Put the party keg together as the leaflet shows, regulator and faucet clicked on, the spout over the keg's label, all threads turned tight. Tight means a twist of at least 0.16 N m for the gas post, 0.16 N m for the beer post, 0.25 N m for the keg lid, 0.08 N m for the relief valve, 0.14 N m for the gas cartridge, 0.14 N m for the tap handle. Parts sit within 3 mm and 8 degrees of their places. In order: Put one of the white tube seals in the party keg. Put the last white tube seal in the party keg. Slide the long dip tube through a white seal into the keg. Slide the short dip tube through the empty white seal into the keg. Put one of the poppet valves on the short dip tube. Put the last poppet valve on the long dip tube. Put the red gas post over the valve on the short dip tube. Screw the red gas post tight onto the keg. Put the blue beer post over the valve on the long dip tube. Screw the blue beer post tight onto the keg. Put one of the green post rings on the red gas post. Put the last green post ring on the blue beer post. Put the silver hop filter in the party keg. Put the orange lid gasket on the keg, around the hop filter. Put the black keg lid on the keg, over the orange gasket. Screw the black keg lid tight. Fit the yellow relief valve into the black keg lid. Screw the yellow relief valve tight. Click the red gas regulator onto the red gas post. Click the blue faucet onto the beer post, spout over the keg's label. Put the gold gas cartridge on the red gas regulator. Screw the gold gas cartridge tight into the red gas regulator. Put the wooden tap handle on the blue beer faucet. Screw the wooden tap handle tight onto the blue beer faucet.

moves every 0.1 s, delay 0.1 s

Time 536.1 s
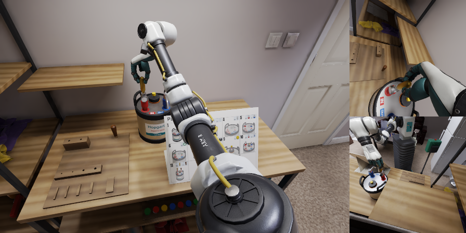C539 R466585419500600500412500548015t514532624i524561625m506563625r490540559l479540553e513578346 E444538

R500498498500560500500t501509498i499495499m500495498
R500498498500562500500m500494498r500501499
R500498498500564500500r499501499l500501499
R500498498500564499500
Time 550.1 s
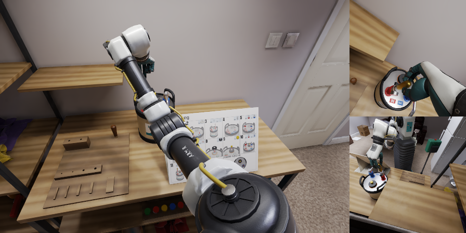C539 R466585419499600500508500600014t514532624i525561625m506562625r490541558l479541552e495586339 E444538

R500497497500548499500
R500497497500538499500
R501498498500533499500t503510497r500501499
R501498498500525500500t502507498i499496499m500497499
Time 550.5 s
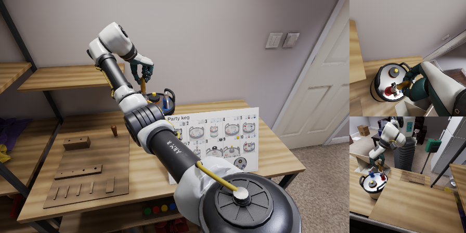C539 R466585419500600500567500574015t514532624i524561626m506562625r490542557l478542552e481574336 E444538

R501498497500504500500t500502500i500499500m500499500
R500498497500483500500t499499500i500502500m500502500r500499500
R501498497500470500500t499497500i500503500m500504500
R501498498500465500500m500503500
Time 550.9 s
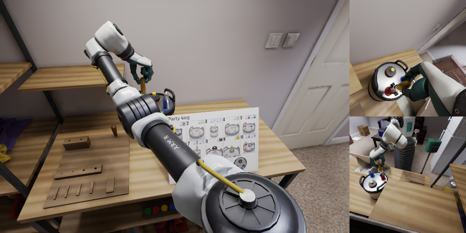C539 R466585419500600500575500566017t515531625i524563626m506563625r490542556l478542551e480570336 E444538

R501498498500456500500t500498500
R501498498500446500500m500499500
R501498498500439500500i500501500r500499502l500499502
R501497499500437500500r500499506l501498503
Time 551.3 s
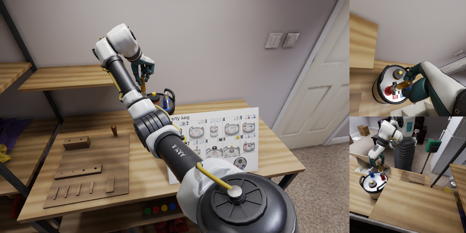C539 R466586419500600500529500596021t514529624i524565626m506566625r490541556l478542551e490583338 E444538

R501497499500437501500l501498505
R501497498500437501500l501499504
R501498498500439501500m500501500r500500502l500499504
R500498498500442501500t501505500i500493499m500496500r500500504l500500504
